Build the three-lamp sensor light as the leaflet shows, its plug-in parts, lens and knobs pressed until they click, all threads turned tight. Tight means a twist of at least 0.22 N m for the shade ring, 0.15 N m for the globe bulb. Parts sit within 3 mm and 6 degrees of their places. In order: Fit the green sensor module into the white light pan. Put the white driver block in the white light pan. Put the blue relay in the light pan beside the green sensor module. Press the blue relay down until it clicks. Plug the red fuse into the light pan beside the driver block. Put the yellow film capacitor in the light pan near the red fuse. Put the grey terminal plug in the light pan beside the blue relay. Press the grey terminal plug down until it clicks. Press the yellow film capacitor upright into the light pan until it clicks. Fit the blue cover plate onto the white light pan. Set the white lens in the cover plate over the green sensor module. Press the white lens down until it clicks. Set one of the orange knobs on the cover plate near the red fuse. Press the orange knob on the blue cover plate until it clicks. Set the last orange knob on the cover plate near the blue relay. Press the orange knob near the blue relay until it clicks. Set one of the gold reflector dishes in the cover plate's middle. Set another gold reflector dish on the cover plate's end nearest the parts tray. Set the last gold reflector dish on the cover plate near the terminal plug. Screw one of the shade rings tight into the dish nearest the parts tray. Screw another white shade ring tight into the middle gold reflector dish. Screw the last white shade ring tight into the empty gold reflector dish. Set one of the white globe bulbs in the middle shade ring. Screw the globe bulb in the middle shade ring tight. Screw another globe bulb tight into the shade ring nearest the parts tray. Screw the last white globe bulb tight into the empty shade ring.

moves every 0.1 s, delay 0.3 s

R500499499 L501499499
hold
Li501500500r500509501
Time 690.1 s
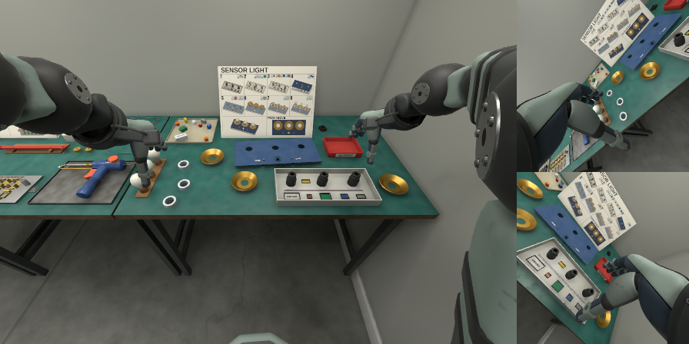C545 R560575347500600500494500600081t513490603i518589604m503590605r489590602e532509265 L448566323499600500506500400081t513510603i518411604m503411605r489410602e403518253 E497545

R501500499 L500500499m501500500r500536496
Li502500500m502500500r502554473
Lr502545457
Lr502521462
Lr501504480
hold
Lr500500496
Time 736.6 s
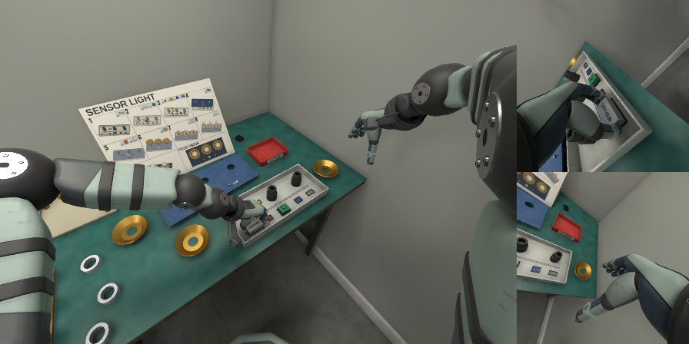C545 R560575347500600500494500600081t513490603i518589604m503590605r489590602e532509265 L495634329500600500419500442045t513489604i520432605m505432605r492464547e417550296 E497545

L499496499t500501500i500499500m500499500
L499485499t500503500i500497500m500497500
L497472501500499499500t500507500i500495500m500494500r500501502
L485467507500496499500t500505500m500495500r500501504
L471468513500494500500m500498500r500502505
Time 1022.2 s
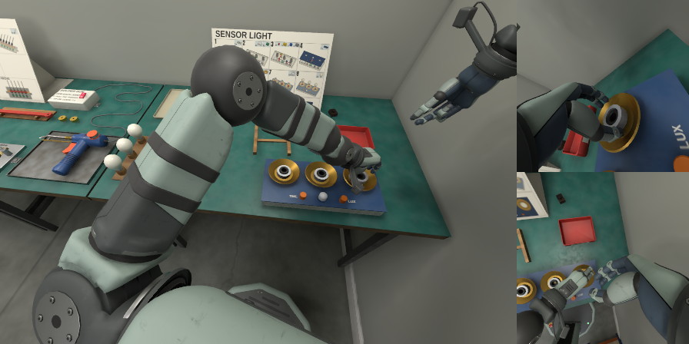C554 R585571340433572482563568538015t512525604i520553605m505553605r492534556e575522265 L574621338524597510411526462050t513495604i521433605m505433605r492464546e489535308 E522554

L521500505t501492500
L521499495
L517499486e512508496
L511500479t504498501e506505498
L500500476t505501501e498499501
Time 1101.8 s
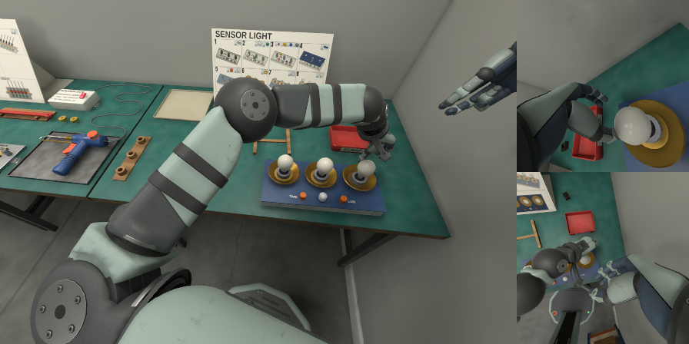C554 R578552323433572482563568538015t512525604i520553605m505553605r492534556e570509248 L580613346499600500408499461051t509494604i520430605m505430605r492466555e493546311 E522554

L492502474t508502501e491493505
L482503480t508507501e483492511
L475503489t505511501
L478501497t501511500
Lt497510500
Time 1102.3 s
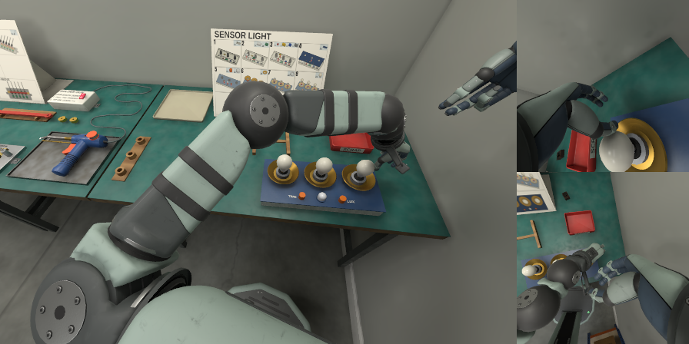C554 R578552323433572482562568538015t512525604i520553605m505553605r492534556e569509249 L584612336499600500408499461040t513483604i520430605m505430605r492466555e496546308 E522554

Lt495507500
Lt494504500
Lt493501500
L497499500t493500500
L492498505t493498499
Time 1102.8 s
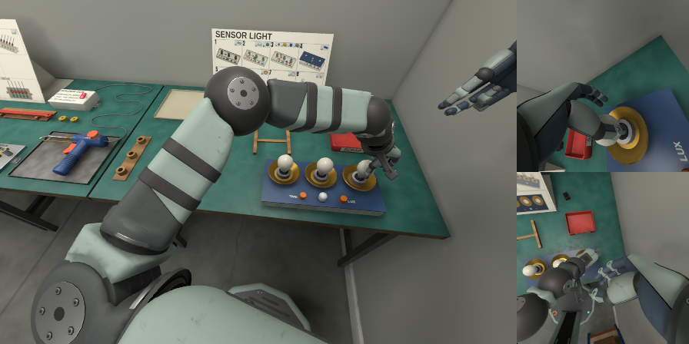C554 R578552324433572482563568538015t512525604i520553605m505553605r492534556e570509249 L578613335500600500408500461052t518495605i520430605m505430605r492466555e490543312 E522554

L486497511t493497499
L487497518t493496499
L493497522t493494500
L504498521t495492500
L514500517t499492500
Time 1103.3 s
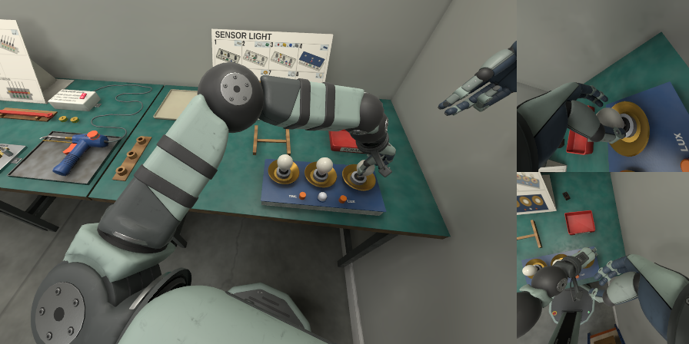C554 R578552324433572482563568538015t512525604i520553605m505553605r492534556e570509249 L575613337499600500408499461054t513497604i520430605m505430605r492466555e488542313 E522554

L520500507t503497500
L521500498t504500500
L517499489t504501501
L511499481t504502501
L503500476t505503501
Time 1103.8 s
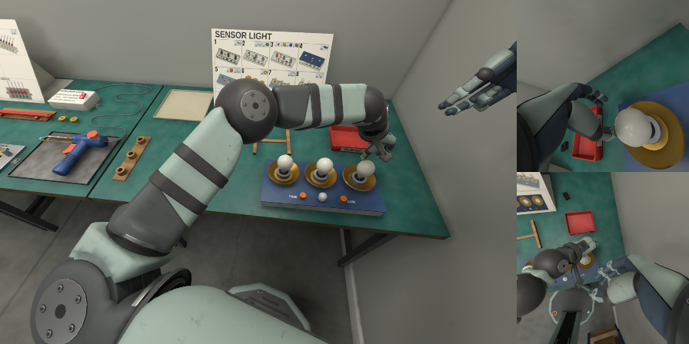C554 R578552323433572482563568538015t512525604i520553605m505553605r492534556e570509248 L581613345499600500408499461046t509489604i520430605m505430605r492466555e493547311 E522554

L493500475t506505500
L482501481t505508500
L475500490t503509500
L474500501t499508500e478496515
L476500511t496507500e481499514
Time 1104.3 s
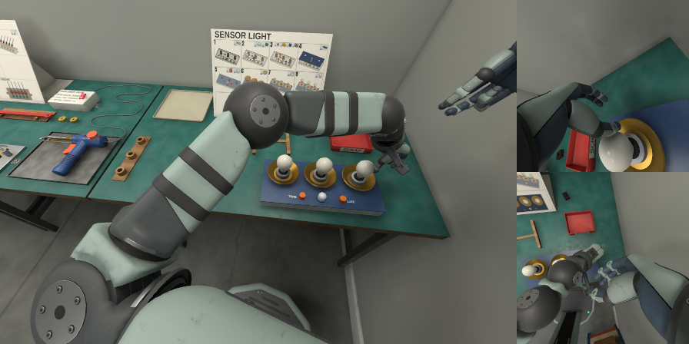C554 R578552323433572482562568538015t512525604i520553605m505553605r492534556e569509249 L584612336499600500408499461043t515486605i520430605m505430605r492466555e496546308 E522554

L484500519t493505500
L493499523t492501500
L504499521t492497500
L513499517t494493500
L519500508t498493500
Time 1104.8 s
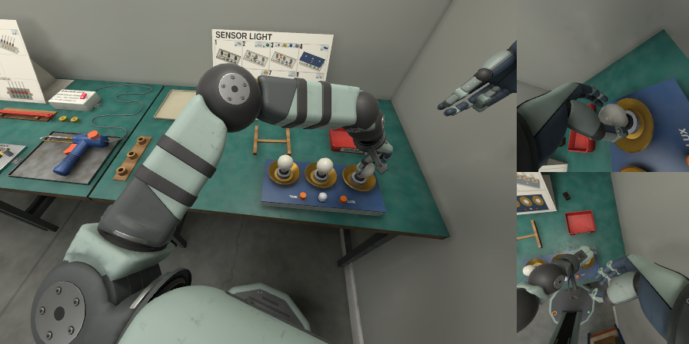C554 R578552324433572482563568538015t512525604i520553605m505553605r492534556e570509249 L575613339499600500408499461056t517499604i520430605m505430605r492466555e487543314 E522554

L521499499t501493500
L518500489t502494500
L512500481t503496500
L502500476t505498500
L492500475t506502500
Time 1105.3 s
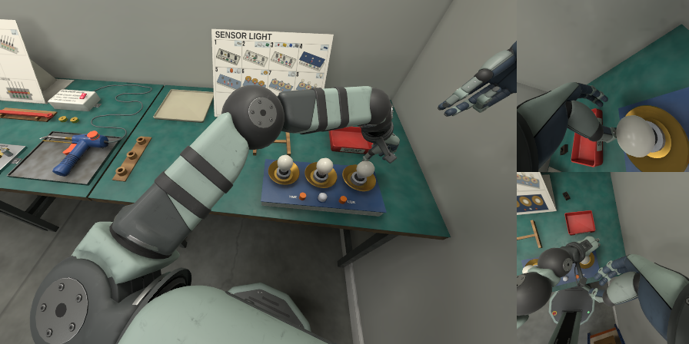C554 R578552323433572482563568538015t512525604i520553605m505553605r492534556e570509248 L583613345499600500408499461048t508491604i520430605m505430605r492466555e495549310 E522554

L482501482t506505500
L476500489t504509501
L474500501t500509501
L475500511t497510500
L483500520t494507500
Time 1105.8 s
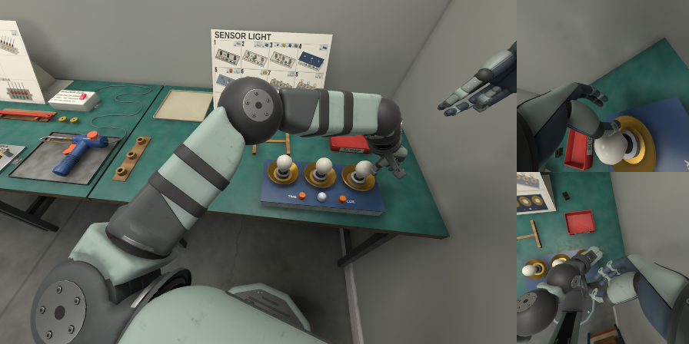C554 R578552323433572482562568538015t512525604i520553605m505553605r492534556e569509249 L582613335499600500408500461041t516484604i520430605m505430605r492466555e494545310 E522554

L492499525t491504500
L503499523t490498500
L513499518t493494500
L519500508t497493500
L521500498t500493500
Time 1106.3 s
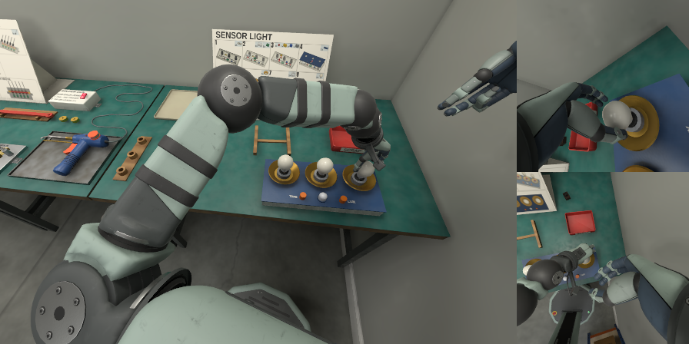C554 R578552324433572482563568538015t512525604i520553605m505553605r492534556e570509249 L575614342499600500408499461056t514499604i520430605m505430605r492466555e488543314 E522554

L517499488t502494500
L512499481t504496500
L503500475t506499501e501498498
L493501471t507502501e491493504
L481501477t506506501
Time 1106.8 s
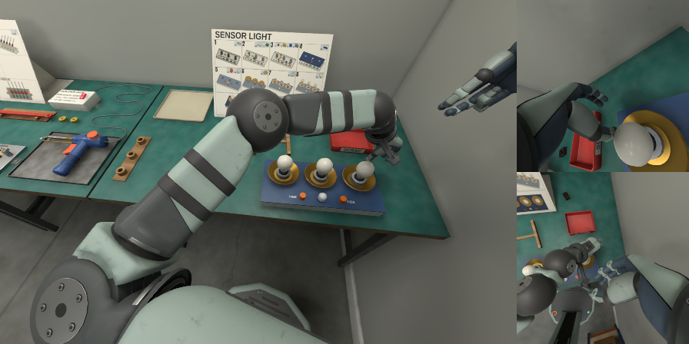C554 R578552323433572482563568538015t512525604i520553605m505553605r492534556e570509248 L584613343499600500408500461045t506488604i520430605m505430605r492466555e497549309 E522554

L472499488t504507500
L471498501t501505500
L475499512t499504500
L483500512t497502500
L491500505
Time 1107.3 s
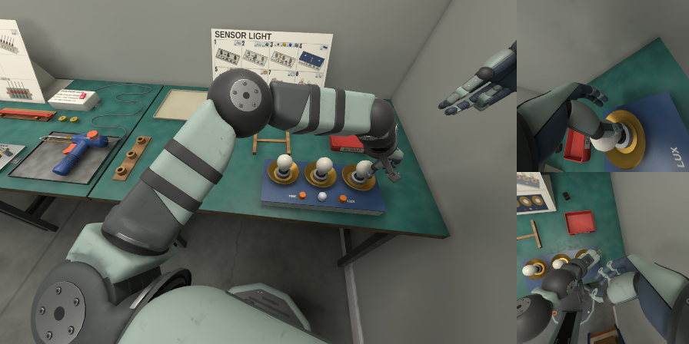C554 R578551324433572482563568538015t512525604i520553605m505553605r492534556e570509249 L578613333499600500408500461047t515490604i520430605m505430605r492466555e491543312 E522554

L496500500t498499500
hold
hold
hold
Lt500499500i500501500
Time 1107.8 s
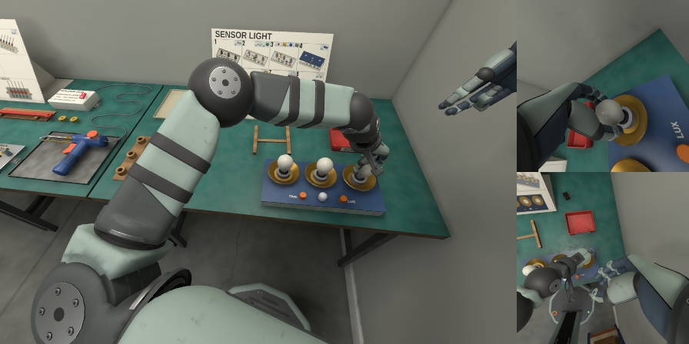C554 R578552323433572482563568538015t512525604i520553605m505553605r492534556e570509249 L572613337500600500408500461049t513492604i520430605m505430605r492466555e484542315 E522554

Lt500496500i500504500m500504500
Lt500495500i500505500m500505500
Lt500495500i500505500
Lt500496500i500505500m500505500
Lt500501500i500502500m500505500
Li499500500
Lt500495499i499503499m500501499
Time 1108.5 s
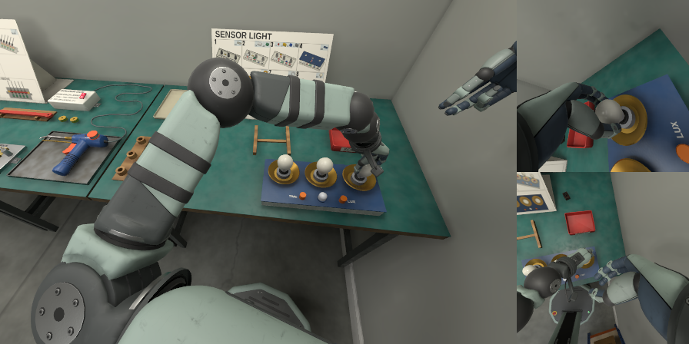C554 R578552323433572482563568538015t512525604i520553605m505553605r492534556e570509249 L572613337499600500408500461039t513487605i520435605m505435605r492466555e484542315 E522554

Lt501486498i499507499m500504498r500500498
Lt501485498i500508499m500506498
Lt501486498m500507499r500500497
L499499499500506500500t501486498i499509499
L499499499500514500500m500507498r500500498
L498499499500520499500t500484497i499510498m500508498r500500498
L498499499500522499500t499482496i499511498r500500498
L498499498500518500500t499480496i499512498m501509498r500500498
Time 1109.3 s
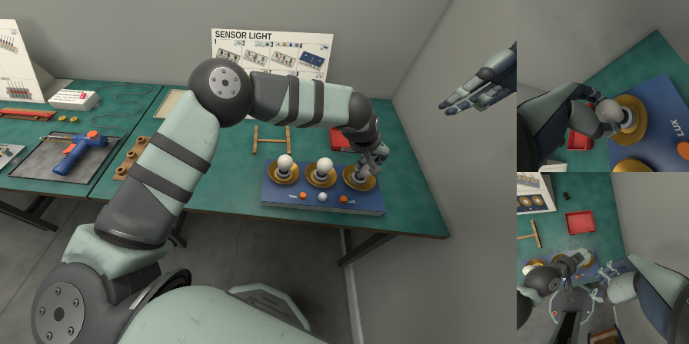C554 R578552323433572482563568538015t512525604i520553605m505553605r492534556e570509249 L572613337499600500406499466036t514486604i520436605m505438605r492466552e484542315 E522554

L499499498501512500500t498481496r500500498
L499499498501509500500m501509497r500499498
L498499498500508500500t496481495
L499499499500499500500
Lt495481495i500513497r500499499
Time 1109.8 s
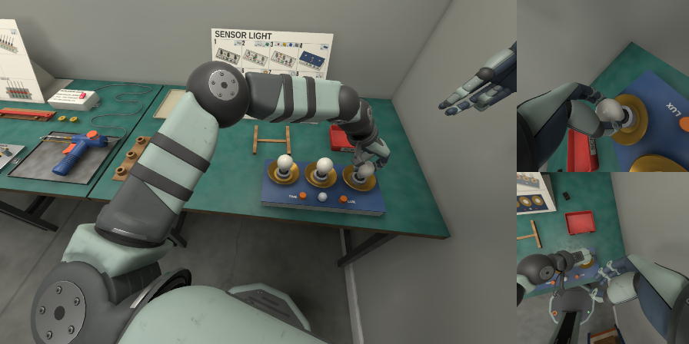C554 R578552323433572482563568538015t512525604i520553605m505553605r492534556e570509248 L572613337500600501400500495036t516485604i519436606m505438605r492466549e483544317 E522554

hold
hold
hold
R504512499504494496500t500499500i500502500m500501500 L498499499t496484497i499509498m500507498
R510526498508487491500t500495500i500505500m500505500 L498500499t498494499i500503499m500503499
R515537497511482488500t500492500i500508500m500508500 L498499499t500501500i500499500m500499500
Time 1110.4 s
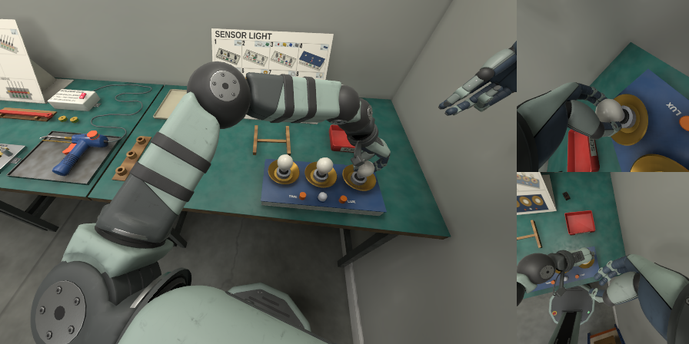C554 R578552323433572482563568538015t512525604i520553605m505553605r492534556e570509248 L572614337500600501400500495035t515486604i520437605m505438605r492464547e483544317 E522554

R518542497512479486500t500489500i500510500m500510500
R519545497513477485500t500489500i500511500m500511500 L499498499t500501500
R519546497514477485500t500488500i500511500m500511500 L499495499t500501500i500499500m500499500
R520546497514477485500t500488500i500511500m500512500 L499484499t500503500i500498500m500498500
R520545496514478485500i500508500 L496472500t499506500i500494500m500492500r500501502
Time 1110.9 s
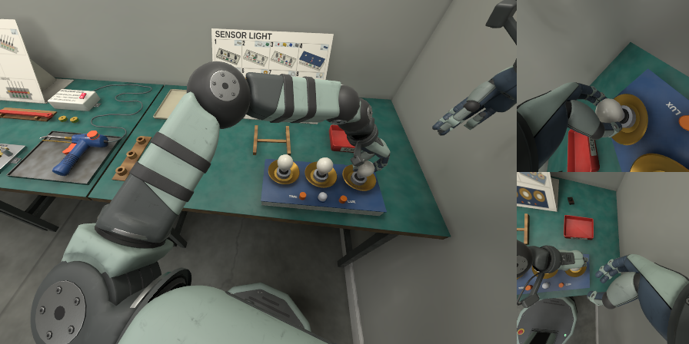C554 R585566323450584479560551561030t512518605i520561605m505561605r492534556e567507246 L572614337500600501400500495039t515487604i520435605m505437605r492464547e483544317 E522554

R520546496514478485500 L483470505500497500500t499509500i500491500m500489500r500501504
R519546497514478485500 L468476510500495500500t498507500r500501504
R517541498512479486500 L457486516500494499500r500501505
R514534498510483488500 L451494518500494500500r500501504
R508520498507490493500 L448500519500494500500e456497510
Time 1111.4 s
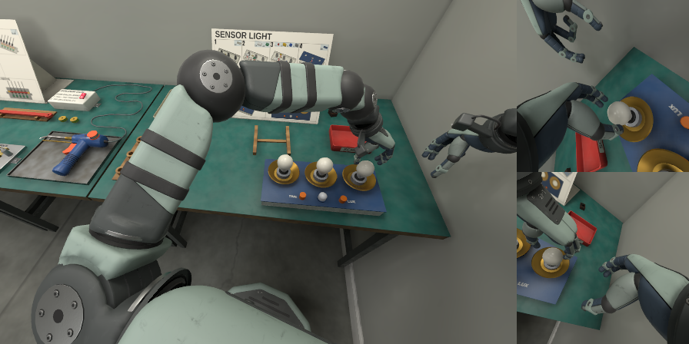C554 R597592322482598487537519591059t512504605i520575605m505575606r492534556e565508249 L570605338500600501400500494051t514493604i520429605m505430605r492465549e480538316 E522554

R502506498 L450502518500494500500r500500502e457501508
L449502517499494500500
R498499499500500499500 L449502517499494500500
R499499500 L449504518500495500500
L450504518500495500500
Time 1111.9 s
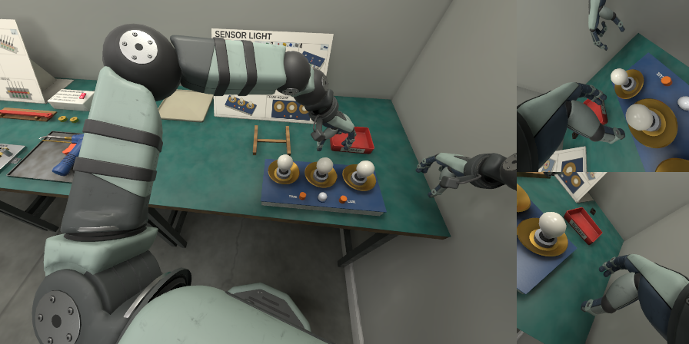C554 R604607321500600500515500599060t512503605i520575605m505576606r492534556e573512252 L546602347500600501401501483060t513497604i520425605m505425605r492466555e457534319 E522554

L450504518500494501500
L450503518500494501500
L450503517500494500500e465509495
L449503518500494500500e466510494
L450503518500495500500e470509493
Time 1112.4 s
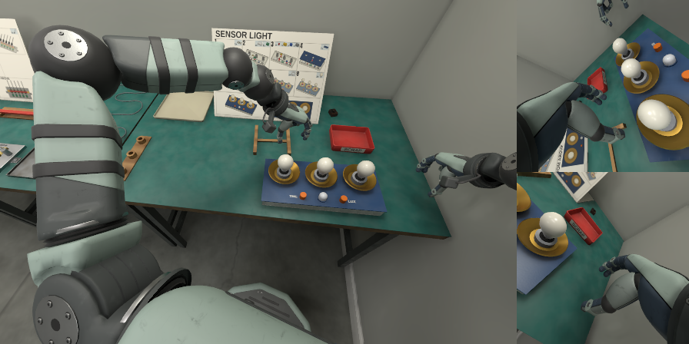C554 R604606321500600500515500599060t512503605i520575605m505576606r492534556e573512252 L519603357501600500404501473060t513497604i520425605m505425605r492466555e436534318 E522554

L452503517500495501500e474508492
L457503515500495501500
L463502512500495500500
L478501507
hold
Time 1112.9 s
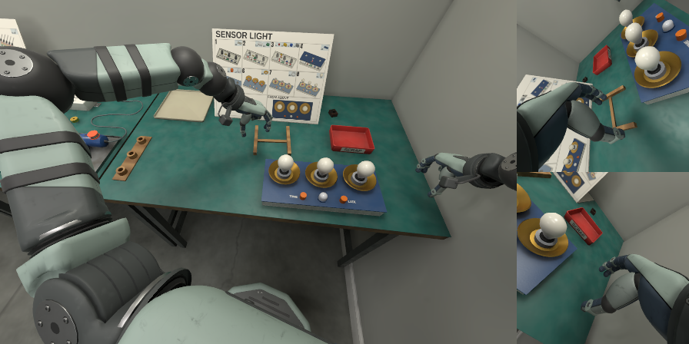C554 R604607321500600500515500599060t512503605i520575605m505576606r492534556e573512253 L493606366501600500407501463060t513497604i520425605m505425605r492466555e419539314 E522554

hold
hold
hold
hold
L501499498
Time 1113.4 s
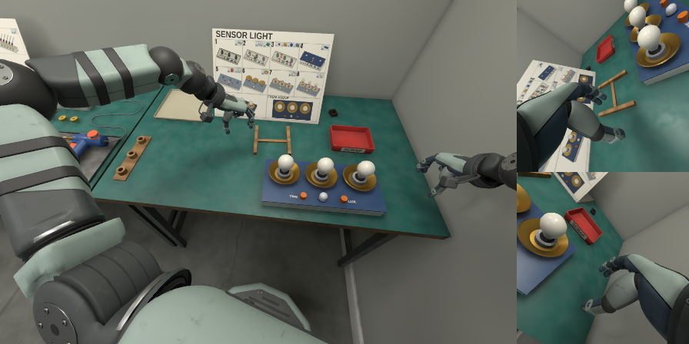C554 R604606321500600500515500599060t512503605i520575605m505576606r492534556e573512253 L483606370501600500409501459060t513497604i520425605m505425605r492466555e413541312 E522554

hold
hold
hold
hold
hold
hold
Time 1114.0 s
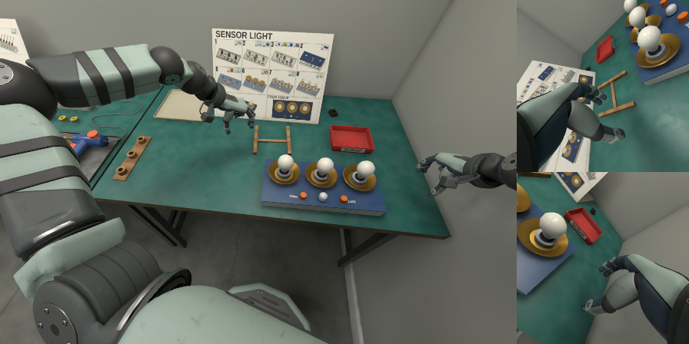C554 R604606321500600500515500599060t512503605i520575605m505576606r492534556e573512253 L483606370501600500409501459060t513497604i520425605m505425605r492466555e413541312 E522554

hold
hold
hold
hold
hold
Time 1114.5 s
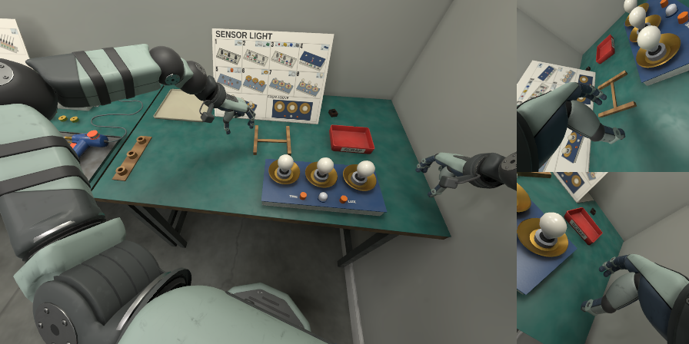C554 R604606321500600500515500599060t512503605i520575605m505576606r492534556e573512253 L484606370501600500409501459060t513497604i520425605m505425605r492466555e413541312 E522554

done
